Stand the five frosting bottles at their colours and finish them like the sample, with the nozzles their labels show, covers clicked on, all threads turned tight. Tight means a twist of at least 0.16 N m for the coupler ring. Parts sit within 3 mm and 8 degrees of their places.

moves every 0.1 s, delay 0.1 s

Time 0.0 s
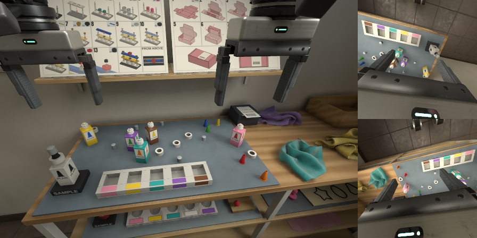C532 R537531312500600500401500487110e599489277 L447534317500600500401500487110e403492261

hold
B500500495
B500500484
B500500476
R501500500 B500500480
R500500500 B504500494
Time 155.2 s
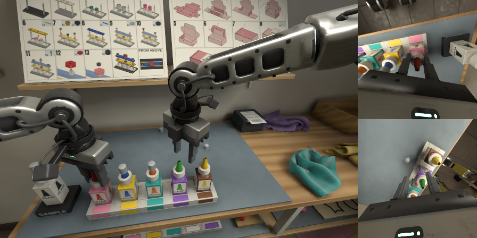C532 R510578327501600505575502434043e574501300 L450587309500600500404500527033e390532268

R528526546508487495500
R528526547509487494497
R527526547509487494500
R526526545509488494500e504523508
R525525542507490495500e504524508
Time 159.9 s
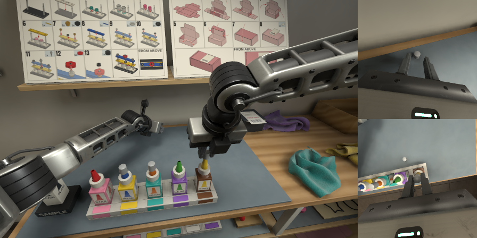C532 R521573319496595530599500514018e593501292 L480604394529564571593500462033e434561290

R501512501e497501502 L506514513
R500512501 L503509508
R500512500 L500504504
R500513499 L500502502500500500477
R500513499
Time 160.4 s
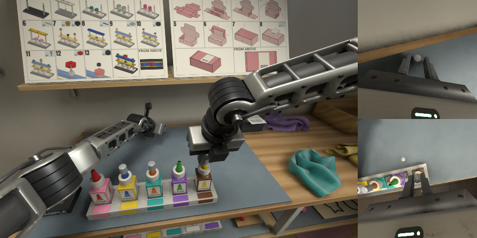C532 R521578319495595532599500514018e591502293 L481609398529564571593500462018e444561292

R501515500
R501515499
R501514500
R501506500 L500500501
R501499499 L499498499
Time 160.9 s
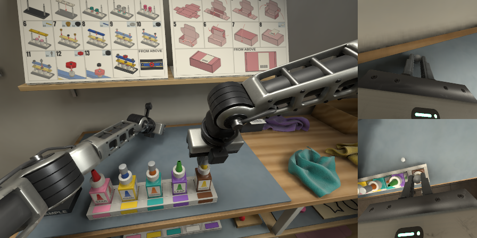C532 R521579319495595532599500514018e591503294 L482609398529564571593500462018e444561292

R501494500 L496494491
R500489500 L492492480
R499490499 L487490468500501499500
L484489461500502499500
R500498500 L481486457500503500500
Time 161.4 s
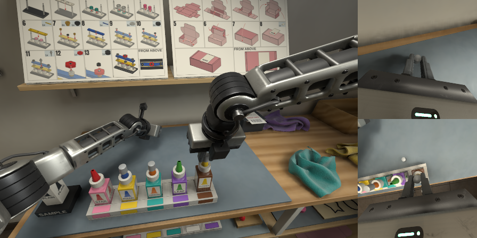C532 R521576319495595531599500514018e592502292 L477605388529564571592500462018e428563288

L477483453500506500500
L472480451499510500500
L467478453499512500500
L464477456500513500500
L463475458500514500500
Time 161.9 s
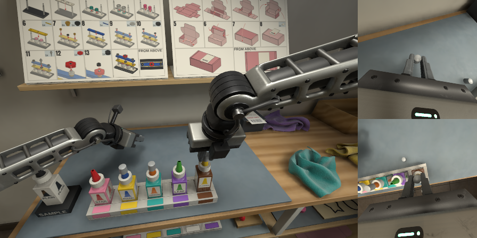C532 R522576319495595531599500514018e592501292 L460593360541564565584501447018e394558267

L462473459499515499500
L463471460499515499500
L465469459500515500500
L468467458500516500500
L472464457500516500500
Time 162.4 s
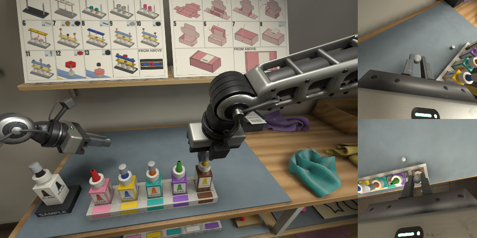C532 R522576319495595531599500514018e592501292 L441578337556565551567500426018e378548245

L475462456501516499500
L477460455501516499500
L478460455500515499500
L481461456500514500500
L489467455500513500500
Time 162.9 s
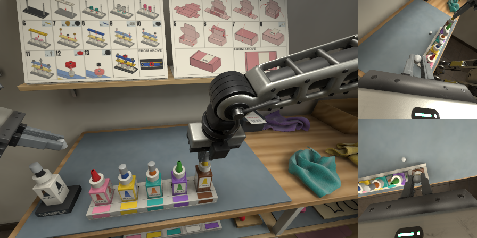C532 R522576319495595531599500514018e592501292 L430560316567564536547500412018e374541229

L502480461500512499500
L523506482500511499500
R500500500 L539528502500508499500
L544536512
L539533512501501500500e502510523
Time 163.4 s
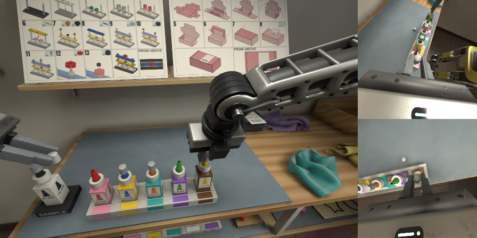C532 R522576319496595531599500514018e592501292 L442563305573564523531499405018e374541227

L530525509e503509519
L520516507e503507515
L509509504
L502502501
hold
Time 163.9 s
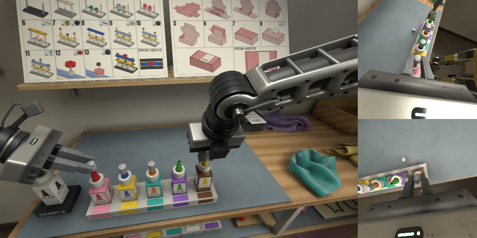C532 R522576319496595531599500514018e592501292 L451571308573564524530500405018e375543233

hold
R500505500 L499505501
R500509500 L499510501499500500500
R500509500 L499512500
R500505500500500500512 L499511500
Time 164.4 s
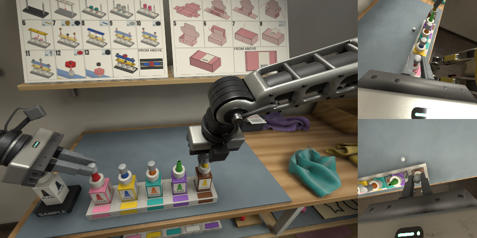C532 R522578319496595531599500514018e592503293 L451574309573564523530499405018e375544233

R500501499 L500513500
L500514500
R500499500e498496499 L499515499
R500497501 L500518500
R499487501
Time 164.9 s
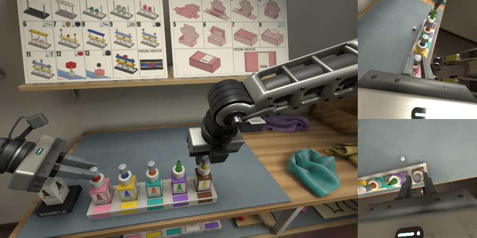C532 R521578319496595531599500514030e591502294 L451578309574562525531501405019e375545233

R497478504499500499500 L500514499
R489483513494500499500 L500506499
R480496522488500498500 L500498499
R476513524484500498500 L500492500
R477526522482500498503 L500487500
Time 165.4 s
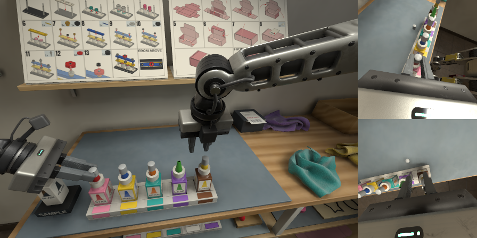C532 R515574326498599516599500514030e583503297 L451577309573564523531500405018e375545233

R479534519481500498500 L500490499
R481538518481500498500 L500496500
R485541514485500498500
R490542510489500498500 L499499500
R496536505494500499500
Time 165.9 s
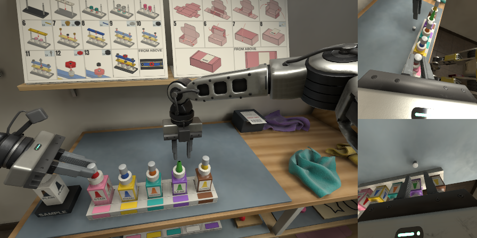C532 R505595334502599484599500514033e564521308 L451575309573564523531499405018e375544233

R499527502
R500514501
R500504500
hold
hold
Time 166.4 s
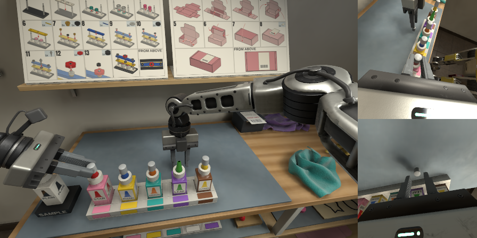C532 R505602335502598483599500514033e563526309 L451575309573564523531500405018e375544233

R501511499 L500505500
R500521497 L500511500
R500520497 L500510500
R500512498 L500506500500500500512
R500507499
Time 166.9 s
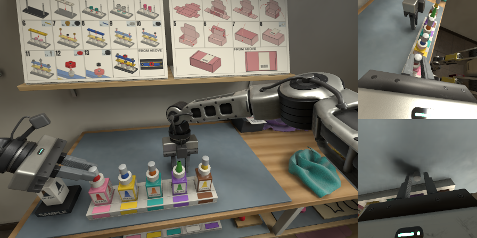C532 R505610334502598483599500514033e562530310 L451578309573564523531500405030e375545233

R500503500500500500478 L500499500
hold
R501500500 L500497499500500500505
R500500500 L499490499499500502500
L498481500498500505520
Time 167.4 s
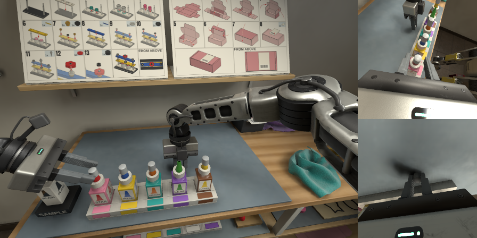C532 R505611334502598483599500514018e562530310 L451576309572565523531499405035e375544233

R500499500 L497478500497500511500
R500495500 L495479500495500516520
R500483500e502487498 L493480500494500519500
R500470499 L492481500494500519518
R500455496 L493482499494500518500
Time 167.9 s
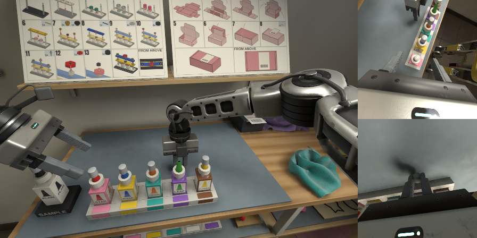C532 R505605334502599483599500514018e562527309 L448565308554583517531500405090e377541242

R499444491 L493483499494500516507
R499440482 L495486500496500512500
R498443473 L497490500498500508500
R498450466 L499495500499500505500
R498461464
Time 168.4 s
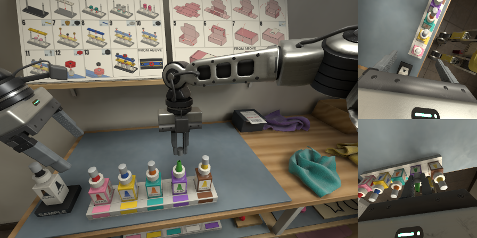C532 R505576324502599483599500514018e568511305 L445558308533594511531500405100e381536254

R498487475
R499510489e500499500
R500514497
hold
hold
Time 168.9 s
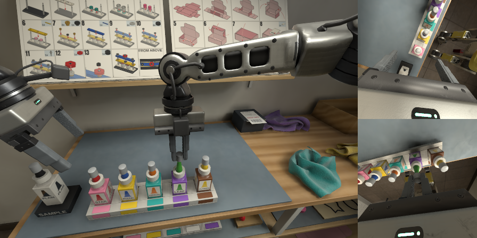C532 R504572315502598483599500514018e570506303 L445558308532594511531500405100e382536255

hold
R499505501501501500500
R499510500
R499512500
R499512500
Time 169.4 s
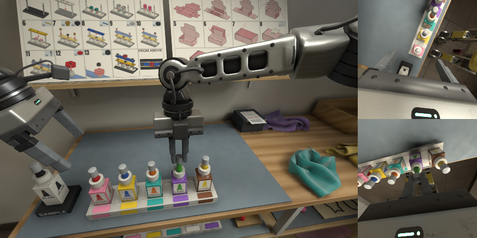C532 R504576315502599484599500513018e570507303 L445558308532594511531500405100e382536255

R500513500
R500513500
R501513500
R501515500
hold
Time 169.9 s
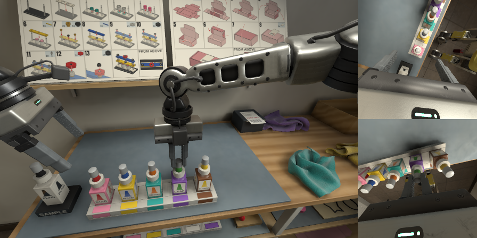C532 R503579316502599484599500513019e570509305 L445558309532594511531500405100e382536256

hold
R501505499
R501498499
R501492500
R500488500
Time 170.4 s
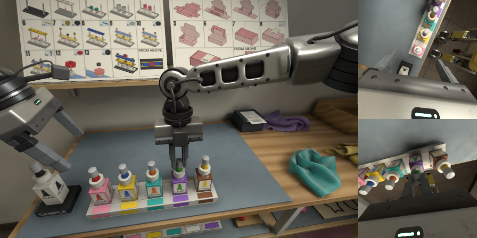C532 R504578315502599484599500513018e570509304 L445558308532594510531500405100e382536255

R499491500
R500496500
hold
hold
R500505500
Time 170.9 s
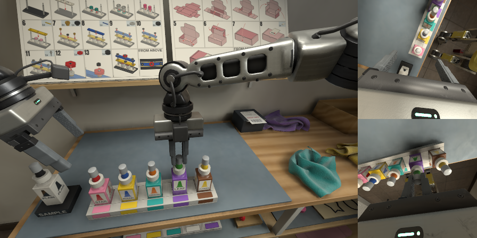C532 R504576315502599484599500513018e570508303 L445558308532594511531500405100e382536255

R500510500
R500509500
R499505500500500500512
hold
R500500500
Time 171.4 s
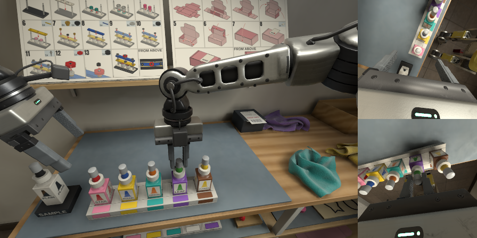C532 R504580315502599484599500513030e570509304 L445558308532594511531500405100e382536255

R501499500
R501496500500500500510
R500487500
R499475500502500500540
R500463500505500501540
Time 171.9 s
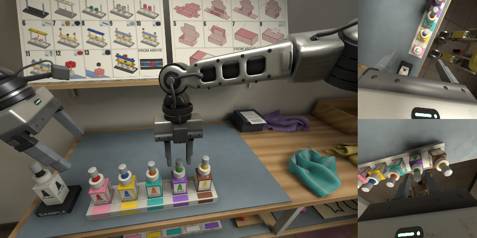C532 R504574315502599485599500513070e570507303 L445558308532594511531500405100e382536255

R500458500507500501530
R500466500506500501500
R500479500504500500500
R500491501
R500497501
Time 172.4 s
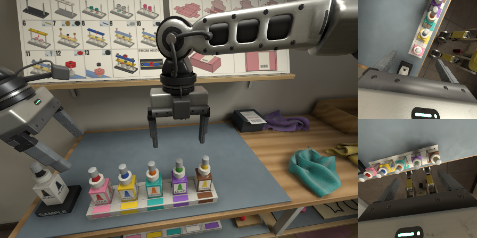C532 R504559316501600494599500513100e572499299 L445558308532594511531500405100e382536255

R500500500e500497498
hold
hold
hold
hold
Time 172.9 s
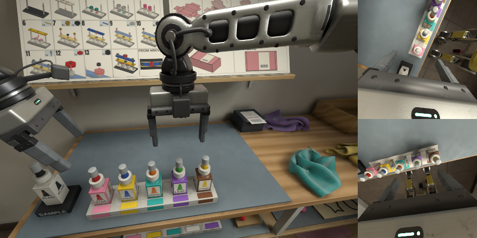C532 R504559316501600494599500513100e572498298 L445558308532594511531500405100e382536255

hold
hold
hold
hold
hold
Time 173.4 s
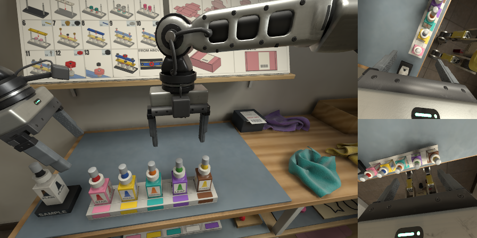C532 R504559316501600494599500513100e572498298 L445558308532594511531500405100e382536255

done
